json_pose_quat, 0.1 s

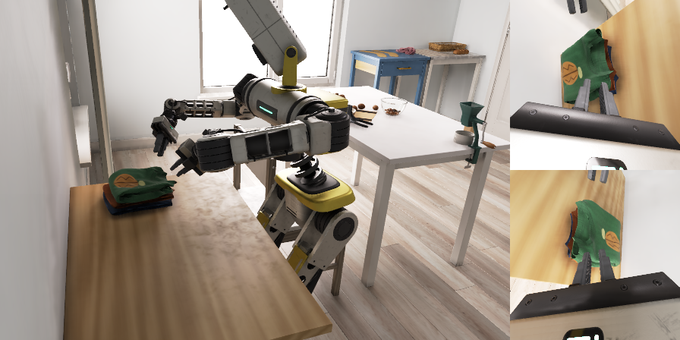R 321 -404 125, 49 69 -54, 57 22 79, 15. L 314 -217 126, 41 -64 -65, -60 35 -72, 18. Base. Camera 713 1041 710, -44 -80 -41, -88 47 3
{"right": {"position": [0.321, -0.404, 0.125], "rotation": [0.066, 0.404, 0.778, 0.476], "gripper": 0.015}, "left": {"position": [0.314, -0.217, 0.126], "rotation": [0.052, -0.391, 0.819, -0.417], "gripper": 0.018}, "base": [0.000, 0.000, 0.000]}

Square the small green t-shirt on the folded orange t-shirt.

{"right": {"position": [0.337, -0.409, 0.134], "rotation": [0.022, 0.450, 0.763, 0.463]}, "left": {"position": [0.335, -0.211, 0.135], "rotation": [0.000, -0.423, 0.809, -0.408], "gripper": 0.015}}
